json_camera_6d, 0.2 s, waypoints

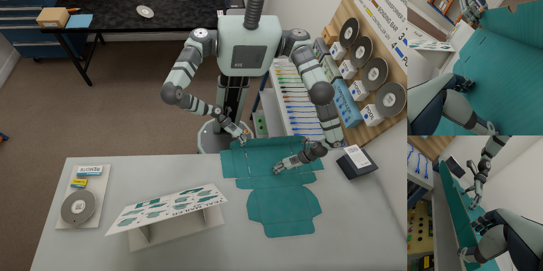R 187 25 1100, 28 68 68, 69 35 -63, 44, tips 13 11 104, 18 68 105, 4 68 105, -10 68 102. L 405 161 1065, -2 53 85, 98 -17 13, 81, tips 13 9 102, 18 -89 104, 3 -90 105, -11 -90 102. Base. Camera 1874, 0 -50 -86
{"right": {"position": [0.187, 0.025, 1.100], "rotation": [0.670, -0.643, 0.371, 0.689, 0.352, -0.634], "gripper": 0.044, "thumb": [0.013, 0.011, 0.104], "index": [0.018, 0.068, 0.105], "middle": [0.004, 0.068, 0.105], "ring": [-0.010, 0.068, 0.102]}, "left": {"position": [0.405, 0.161, 1.065], "rotation": [-0.214, -0.831, 0.513, 0.977, -0.171, 0.131], "gripper": 0.081, "thumb": [0.013, 0.009, 0.102], "index": [0.018, -0.089, 0.104], "middle": [0.003, -0.090, 0.105], "ring": [-0.011, -0.090, 0.102]}, "base": [0.000, 0.000, 0.000]}

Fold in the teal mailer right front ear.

{"right": {"position": [0.185, 0.061, 1.067], "rotation": [0.679, -0.637, 0.365, 0.681, 0.361, -0.637], "gripper": 0.044, "thumb": [0.013, 0.011, 0.104], "index": [0.018, 0.067, 0.105], "middle": [0.004, 0.067, 0.105], "ring": [-0.010, 0.069, 0.102]}, "left": {"position": [0.407, 0.163, 1.079], "rotation": [-0.218, -0.838, 0.500, 0.976, -0.191, 0.106], "gripper": 0.072, "thumb": [0.014, 0.006, 0.104], "index": [0.018, -0.089, 0.105], "middle": [0.007, -0.081, 0.108], "ring": [-0.011, -0.090, 0.102]}, "base": [0.000, 0.000, 0.000]}
